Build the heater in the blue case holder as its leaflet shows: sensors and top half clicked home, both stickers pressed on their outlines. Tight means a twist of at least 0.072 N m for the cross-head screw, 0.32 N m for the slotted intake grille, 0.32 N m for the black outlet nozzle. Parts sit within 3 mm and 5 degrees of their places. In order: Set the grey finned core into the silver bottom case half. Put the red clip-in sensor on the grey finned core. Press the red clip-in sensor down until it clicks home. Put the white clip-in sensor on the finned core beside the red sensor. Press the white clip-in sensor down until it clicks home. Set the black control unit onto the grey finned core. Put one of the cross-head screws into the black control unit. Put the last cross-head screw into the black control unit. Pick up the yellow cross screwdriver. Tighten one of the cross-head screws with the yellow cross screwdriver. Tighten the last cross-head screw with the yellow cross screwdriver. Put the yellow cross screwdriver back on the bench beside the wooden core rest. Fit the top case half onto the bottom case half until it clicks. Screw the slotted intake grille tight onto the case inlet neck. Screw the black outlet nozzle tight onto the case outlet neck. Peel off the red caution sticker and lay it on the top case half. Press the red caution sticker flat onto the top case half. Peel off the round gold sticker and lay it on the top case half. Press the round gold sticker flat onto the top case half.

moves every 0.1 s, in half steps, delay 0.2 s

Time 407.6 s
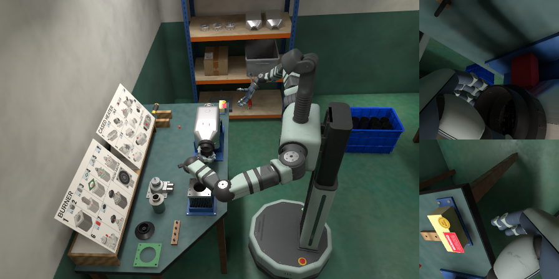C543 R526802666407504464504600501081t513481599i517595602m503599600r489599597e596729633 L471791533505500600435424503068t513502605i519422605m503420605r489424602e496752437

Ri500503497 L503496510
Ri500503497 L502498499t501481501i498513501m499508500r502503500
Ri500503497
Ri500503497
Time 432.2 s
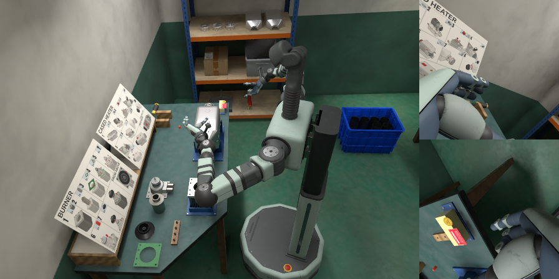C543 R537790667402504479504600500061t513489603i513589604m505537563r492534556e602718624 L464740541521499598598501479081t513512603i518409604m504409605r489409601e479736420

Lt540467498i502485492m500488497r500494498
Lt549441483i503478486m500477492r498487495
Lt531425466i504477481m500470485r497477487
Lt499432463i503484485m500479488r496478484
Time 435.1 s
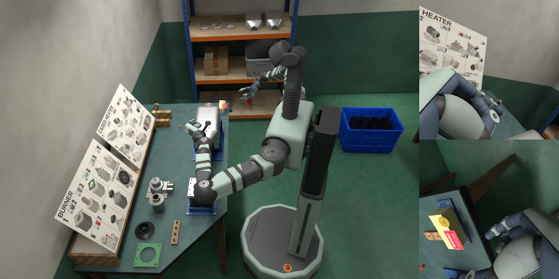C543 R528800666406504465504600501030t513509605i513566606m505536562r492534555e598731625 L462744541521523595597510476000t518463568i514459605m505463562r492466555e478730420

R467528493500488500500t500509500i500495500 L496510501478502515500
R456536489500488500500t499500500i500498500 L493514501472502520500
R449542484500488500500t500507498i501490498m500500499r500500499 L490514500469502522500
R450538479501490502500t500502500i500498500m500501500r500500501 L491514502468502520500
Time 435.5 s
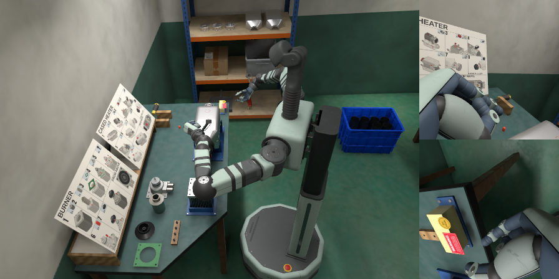C543 R521806665410504457504600501016t513518605i513558606m505536562r492534555e589740626 L460747541518540590595517473000t518463568i514459605m505463562r492466555e478725422

R453532476t500502500i500499500r500500501 L493514501469502519500
R471518482500498500500t500509498i500493498m500500499r500500499 L496508498480502513500e494490518
R490504490t500502500i500501500m500499500r500500499 Le496502508
Rr500500501
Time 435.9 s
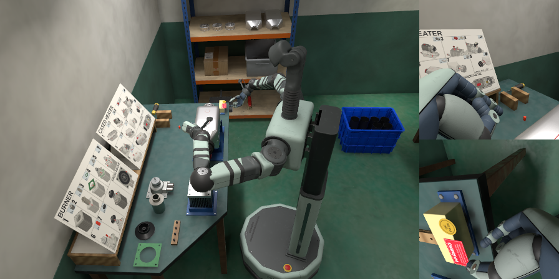C543 R511813661412503453503600502009t513523604i513552605m505537562r492534555e581748624 L458750542513559579592523468000t518463568i514459605m505463562r492466555e476719426

Rm500500501r500500501
hold
hold
R500498500i499501500
hold
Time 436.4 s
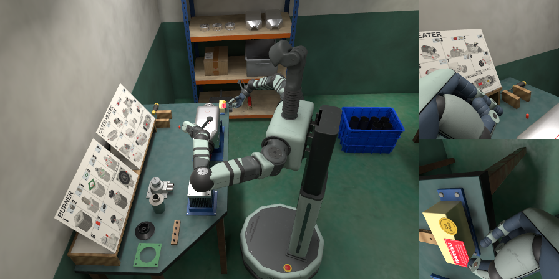C543 R511813661412504453503600502010t513523604i513555605m505536563r492534556e580748624 L458750542513560579592523468000t518463568i514459605m505463562r492466555e476720426

R500498497
hold
hold
R494496492
R484496487
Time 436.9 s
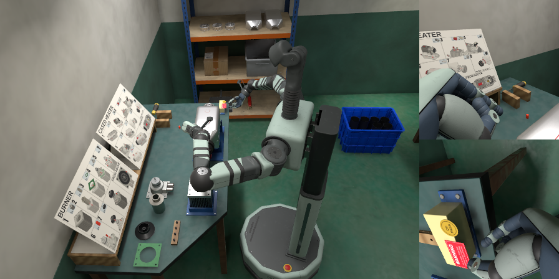C543 R511813662412504453503600502011t513523604i513555605m505536563r492534556e580749624 L458750542513560579592523468000t518463568i514459605m505463562r492466555e476720426

R479494486500498500500
R479496486
R484496487
R488498489
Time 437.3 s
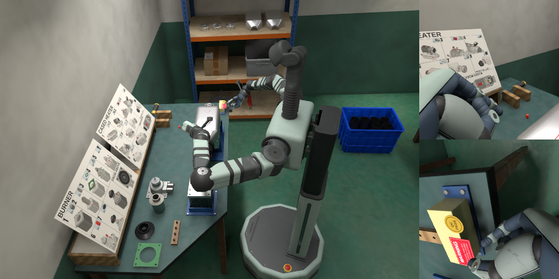C543 R507813660412503452503600501011t513523604i513555605m505536563r492534556e578748624 L458750542513560579592523468000t518463568i514459605m505463562r492466555e476720426

hold
hold
hold
Rt500504500i500497500
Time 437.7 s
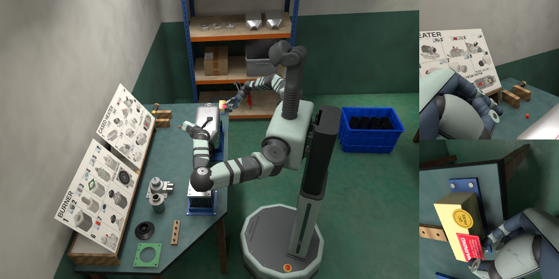C543 R505813659412503452503600501011t513523604i513555605m505536563r492534556e577748624 L458750542513560579592523468000t518463568i514459605m505463562r492466555e476720426

Rt500505500i501496500
Rt500505500i501495500
Rt500505500i501495500
Rt500504500i500496500
Rt500505500i500495500
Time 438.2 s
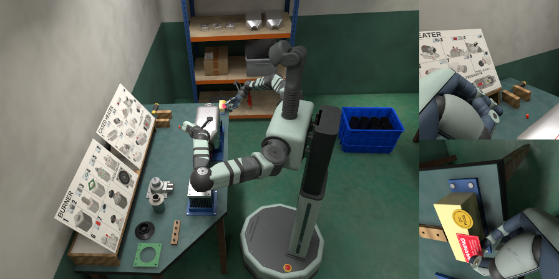C543 R505813659412504452503600501003t513528605i513551605m505536563r492534556e577748624 L458750542513560579592523468000t518463568i514459605m505463562r492466555e476720426

Rt499505500i500495500
Rt500505500i501495500
Rt500503500
Rt500503498i500497498m500500499r500500499
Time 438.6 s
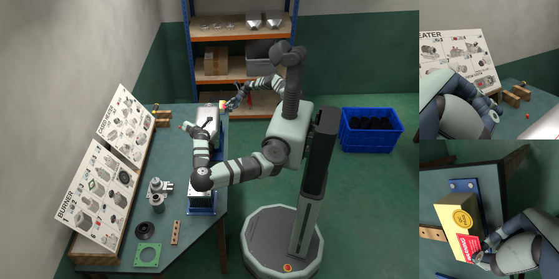C543 R505813659412504452503600501000t513533605i514546606m505536563r492534556e577748624 L458750542513560579592523468000t518463568i514459605m505463562r492466555e476720426

Rm500500498r500500498
Rt500506498i501495498m500500497r500500497
hold
Rm500500498r500501498
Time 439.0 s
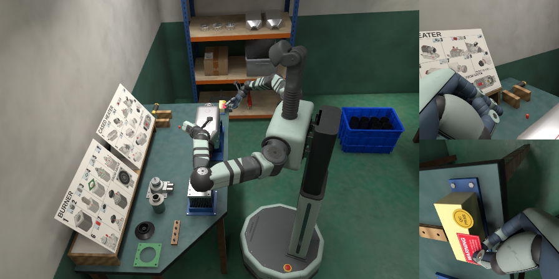C543 R505813658412504452503600501000t513533604i514544605m505537561r492534554e577748624 L458750542513560579592523468000t518463568i514459605m505463562r492466555e476720426

hold
R503480495m500500499
R513452490
R514430479497502500500
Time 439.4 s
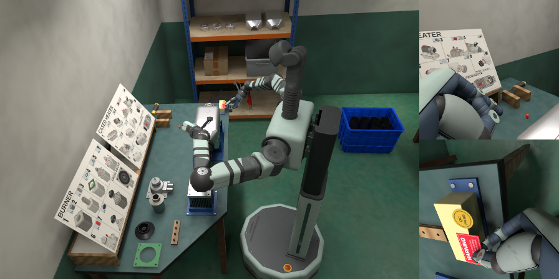C543 R505812659412504452504600501000t513536604i514546606m505537559r492535552e578746624 L458751542513560579592523468000t518463568i514459605m505463562r492466555e476720426

R508418465494504499500i501485496e550418509
R503422462492506496500e548436500
R491418456491506495500i501494499e550452499
R483408450488506494500e549460494
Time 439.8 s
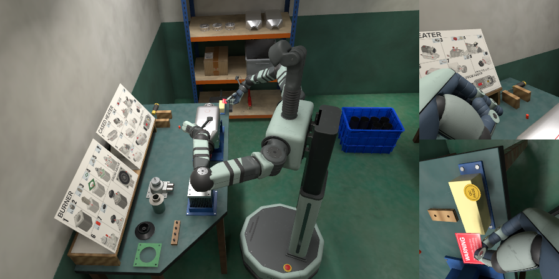C543 R507797653411503455505600498000t512537604i514545606m505537558r492535552e589730626 L459750541513560579592523468000t518463568i514459605m505463562r492466555e476720425

R478402441487506493500e543472494
R479398438485508491500
R477402432485508491500
R474410426487508493500 L502498496
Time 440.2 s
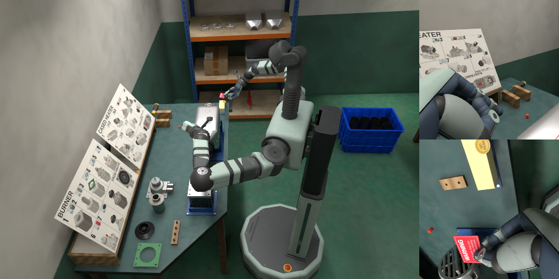C543 R502777642408504460510599488000t512536604i514545606m505537558r492535552e599724625 L458750542513560579592523468000t518463568i514459605m505463562r492466555e476720426

R470426417487510493500
R467442406485510491500
R462456397485508491500
R460462394487508493500
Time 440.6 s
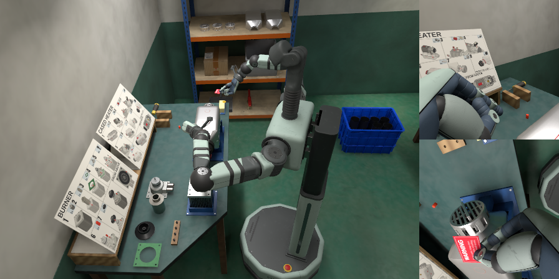C543 R496762625406506466514596477000t512536604i514545606m505537558r492535552e602722624 L458750542513560579592523468000t518463568i514459605m505463562r492466555e476720426

R460468391487508493500
R460470391487508493500
R460470391485510494500
R460470391486510496500
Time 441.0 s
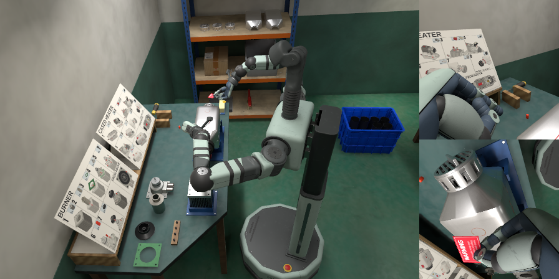C543 R487755602405509472518593467000t512536604i514545606m505537558r492535552e596715624 L458750542513560579592523468000t518463568i514459605m505463562r492466555e476720426

R461474393488508494500t502504499
R464476396487508493500
R470492414488506494500
R480512442492504496500
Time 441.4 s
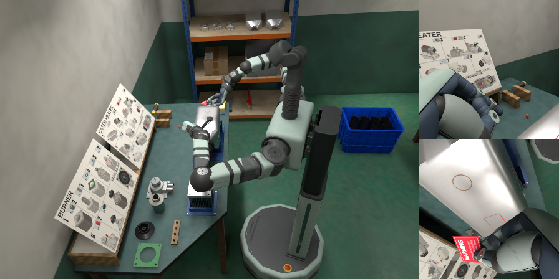C543 R478749580403511477520588457000t513536604i514545606m505537558r492535552e583704622 L458750542513560579592523468000t518463568i514459605m505463562r492466555e476720426

R491516469
hold
R503500498
hold
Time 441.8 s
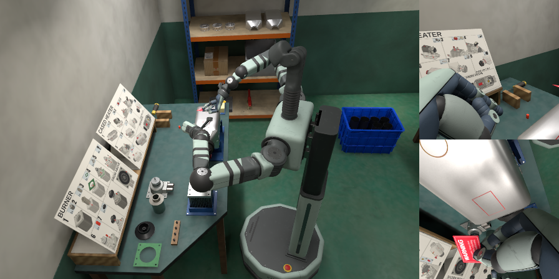C543 R474752572403512479521586453000t513536604i515545606m505537558r492535552e576702620 L458750542513560579592523468000t518463568i514459605m505463562r492466555e476720426

R502498499
hold
R500500500500502500500
R501500502
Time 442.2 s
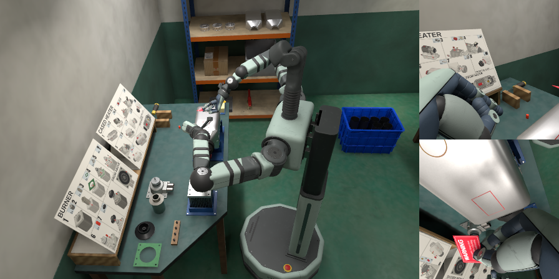C543 R474752572403512479521586453000t513536604i515545606m505537558r492535552e576702620 L458750542513560579592523468000t518463568i514459605m505463562r492466555e476720426

hold
hold
Rt501504499i500496499 L504502502
Rt500502499i500498499 L518516519
Rt500499500i501500500 L533532538503500500500
